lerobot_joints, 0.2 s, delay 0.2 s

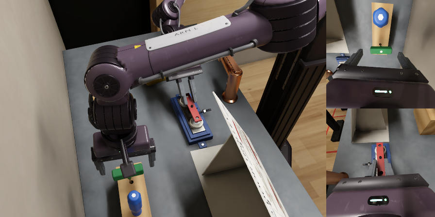R joints 34 18 -64 85 -50 -12 -152, 399 146 78, -4 75 -66, 100 6 0, 21. L joints 90 32 -110 40 -75 16 7, 627 374 170, 1 -1 -100, 100 -6 1, 104. Torso joints 882. Base. Camera 612 704 774, -14 -61 -78, -97 24 -2
{"right_j1.pos": 34.1, "right_j2.pos": 18.2, "right_j3.pos": -63.7, "right_j4.pos": 84.7, "right_j5.pos": -49.8, "right_j6.pos": -11.7, "right_j7.pos": -152.4, "right_grip.pos": 19, "left_j1.pos": 89.7, "left_j2.pos": 31.6, "left_j3.pos": -110.4, "left_j4.pos": 39.8, "left_j5.pos": -75.3, "left_j6.pos": 15.9, "left_j7.pos": 6.9, "left_grip.pos": 94, "t1.pos": 881.7, "forward.pos": 0.0, "left.pos": 0.0, "turn_left.pos": 0.0}

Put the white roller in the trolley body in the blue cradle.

{"right_j1.pos": 34.2, "right_j2.pos": 18.2, "right_j3.pos": -63.8, "right_j4.pos": 84.6, "right_j5.pos": -49.8, "right_j6.pos": -11.5, "right_j7.pos": -152.4, "right_grip.pos": 0, "left_j1.pos": 90.1, "left_j2.pos": 30.7, "left_j3.pos": -113.6, "left_j4.pos": 37.7, "left_j5.pos": -74.7, "left_j6.pos": 18.4, "left_j7.pos": 8.1, "left_grip.pos": 94, "t1.pos": 881.3, "forward.pos": 0.1, "left.pos": -0.1, "turn_left.pos": 0.0}
